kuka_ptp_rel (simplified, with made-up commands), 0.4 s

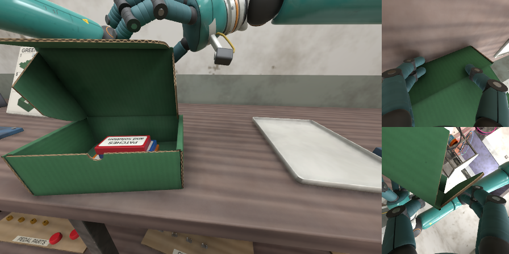R joints 84 48 -60 97 -42 49 64, 426 85 207, -28 89 -35, -84 -4 55, 62, tips 0 -40 146, 12 39 146, -12 38 147. L joints 93 48 -81 64 -52 87 -69, 507 128 51, -42 -39 -82, -7 -89 46, 79, tips 0 48 146, 12 -47 147, -12 -47 147. Torso joints 455. Base. Head 0 25. Camera 198 0 182, 91 0 -42, 0 -100 0

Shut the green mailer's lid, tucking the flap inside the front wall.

R: PTP_REL {A1 -0.83, A2 5.31, A3 -4.01, A4 14.10, A5 -14.90, A6 -13.56, A7 -3.03}
R: GRIP(61.8)
L: GRIP(79.4)
